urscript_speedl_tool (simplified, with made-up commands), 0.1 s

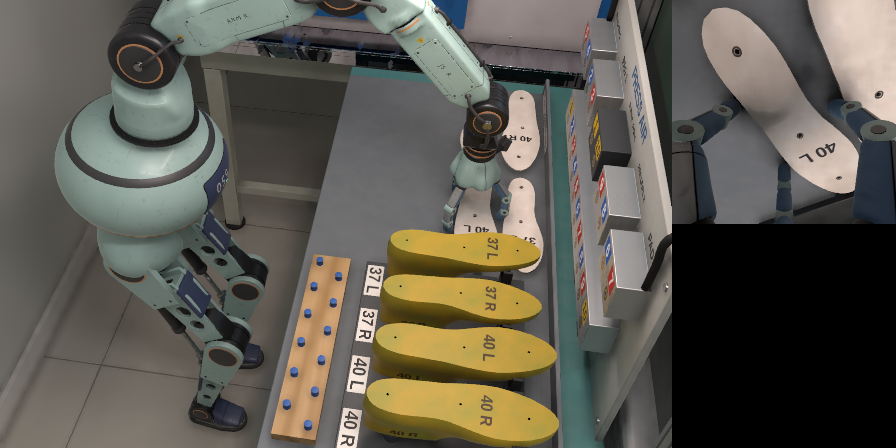R 265 1110 1063, 0 100 1, 27 1 -96, 109, tips 0 -62 147, 54 31 147, -54 32 147. Base. Camera 1137, 0 74 68, 100 0 0

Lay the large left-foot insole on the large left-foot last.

speedl(in_tool([0.000, 0.000, 0.000, 0.00, 0.00, 0.00]), a=5)
rq_move(70)
set_thumb([0.000, 0.062, 0.000])
set_index([-0.044, -0.021, 0.000])
set_middle([0.033, -0.022, 0.000])
set_base([0.000, 0.000, 0.00])
